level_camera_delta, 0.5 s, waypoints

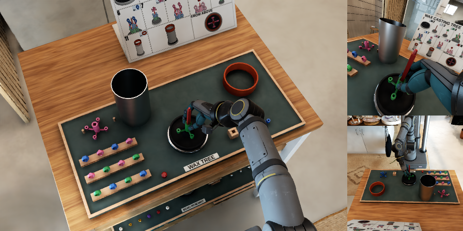R 40 878 445, -41 89 -18, -38 1 92, 11, tips 13 27 105, 21 51 106, 5 51 105. Base. Camera 968, 0 88 47, 100 1 0

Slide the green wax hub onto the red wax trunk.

R499503500500500500489t500503499i500497499m500498499 B500501500
